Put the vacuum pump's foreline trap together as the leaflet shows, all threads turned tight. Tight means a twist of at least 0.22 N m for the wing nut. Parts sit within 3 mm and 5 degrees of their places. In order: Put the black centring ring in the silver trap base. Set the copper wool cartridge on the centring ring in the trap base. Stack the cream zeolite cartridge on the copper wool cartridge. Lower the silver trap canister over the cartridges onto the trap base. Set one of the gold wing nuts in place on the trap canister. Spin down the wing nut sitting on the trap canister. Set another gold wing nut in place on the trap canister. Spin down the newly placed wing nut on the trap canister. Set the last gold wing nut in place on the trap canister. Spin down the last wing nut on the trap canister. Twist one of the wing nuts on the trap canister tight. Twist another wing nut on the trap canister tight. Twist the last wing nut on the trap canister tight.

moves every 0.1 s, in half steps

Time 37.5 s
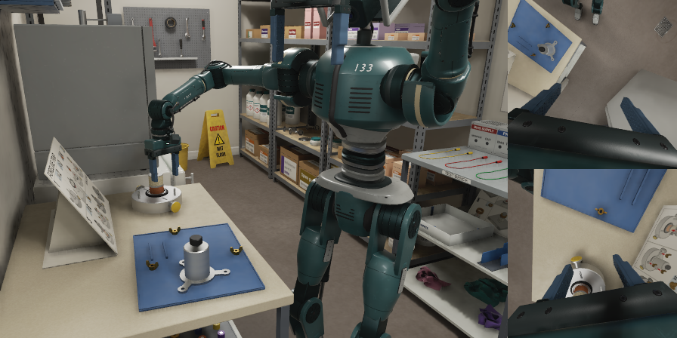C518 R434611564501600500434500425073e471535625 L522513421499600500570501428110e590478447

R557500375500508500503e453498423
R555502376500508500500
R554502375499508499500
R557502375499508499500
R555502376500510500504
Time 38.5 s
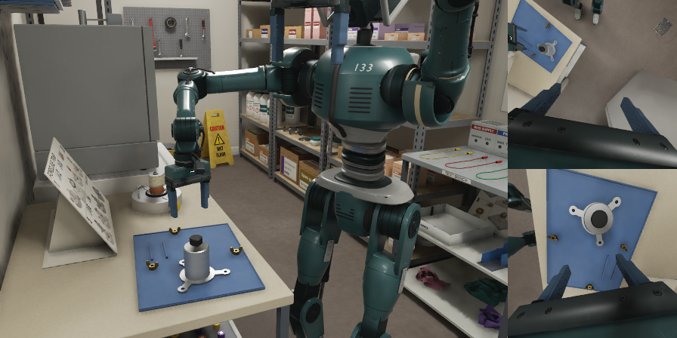C518 R461612498500600501423500436083e457538570 L522513421499600500570501428110e590478447

R539508411
R526512438499504501500
R516516462
R506518483
R501516496499500499500
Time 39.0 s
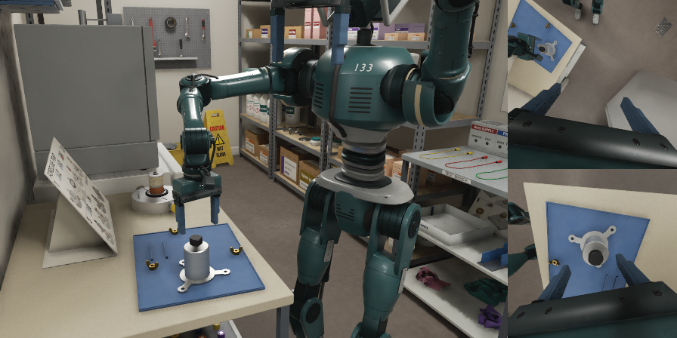C518 R467615483499600501421500439083e461541555 L522513421499600500570501428110e590478447

R499512501
R499508501
hold
hold
R500500500
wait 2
R499502499
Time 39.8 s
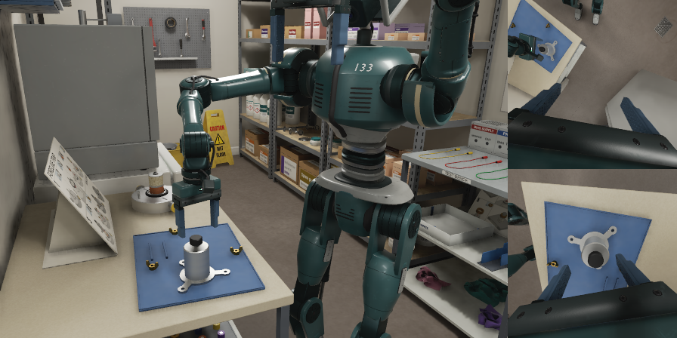C518 R467617483500600500421500439083e461542555 L522513421499600500570501428110e590478446

R497504500
R494512500500502500500
R493520501
R493532501500502500500
R494542500
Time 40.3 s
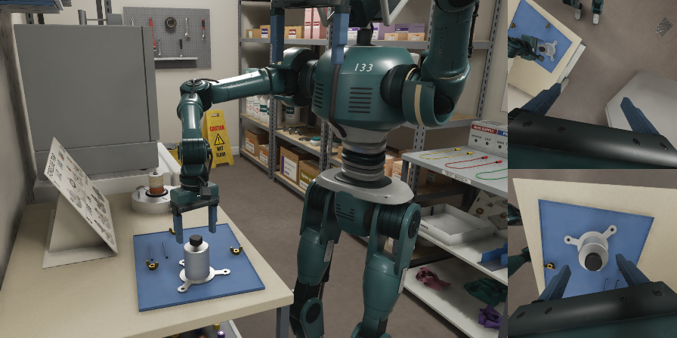C518 R465622483500600500420500440083e461544555 L522513421499600500570501428110e590478447

R497550500
R500550500
R500544500
R500534500
R501522499
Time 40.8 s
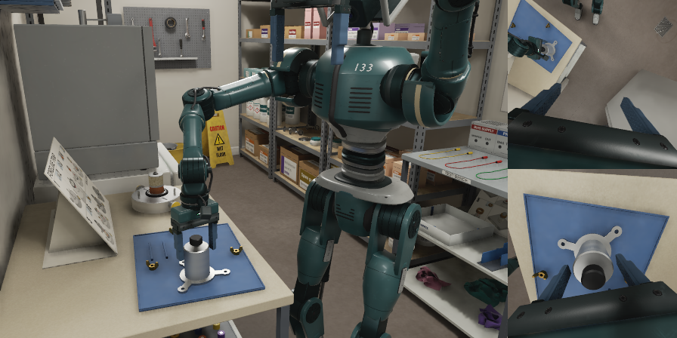C518 R465633483500600500420500440083e463550553 L522513421499600500570501428110e590478447

R500512500
hold
R500502500
R500500500500500500470
hold
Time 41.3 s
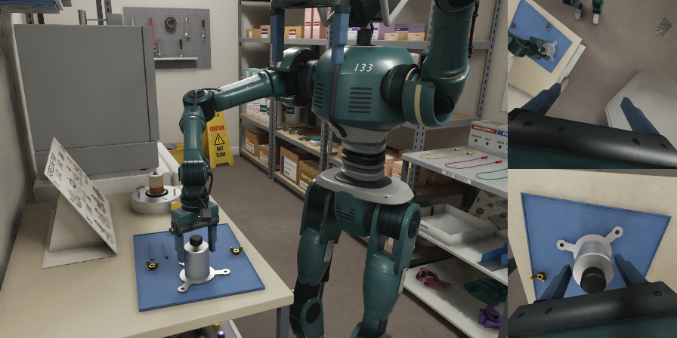C518 R465634483500600500420500440075e464551552 L522513421499600500570501428110e590478447

R500500500
hold
hold
hold
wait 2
R500490503
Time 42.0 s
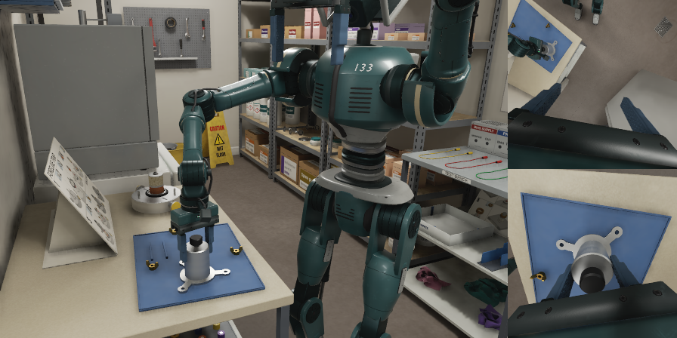C518 R465634483500600500420500440063e464551552 L522513421499600500570501428110e590478446

R497480508
R488466525499504501500
R478454546500506500500
R467448577500508500500
R456450601500510500500
